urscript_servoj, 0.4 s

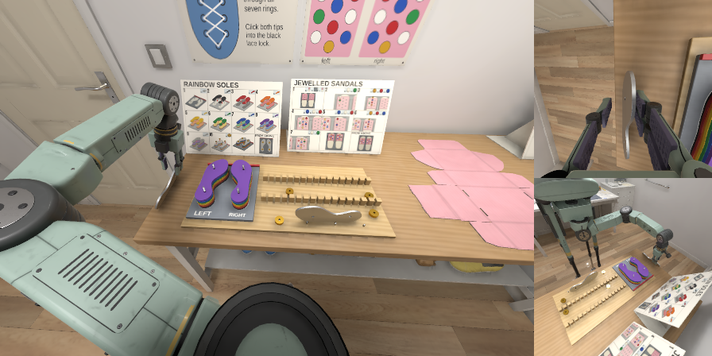R joints -76 107 90 84 88 94 -7, 703 371 73, 0 26 -97, 0 -97 -26, 36. Torso joints 585. Base. Head 3 45. Camera 237 4 497, 71 4 -71, 5 -100 0
servoj([-1.3326, 1.8710, 1.5702, 1.4696, 1.5287, 1.6348, -0.1287])
rq_move(179)
set_torso([0.585])
set_base([0.000, 0.000, 0.0000])
set_head([0.0508, 0.7850])

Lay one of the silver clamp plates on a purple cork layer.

servoj([-1.3339, 1.8177, 1.5565, 1.4436, 1.4700, 1.6328, -0.1083])
rq_move(119)
set_base([0.000, 0.000, 0.0002])
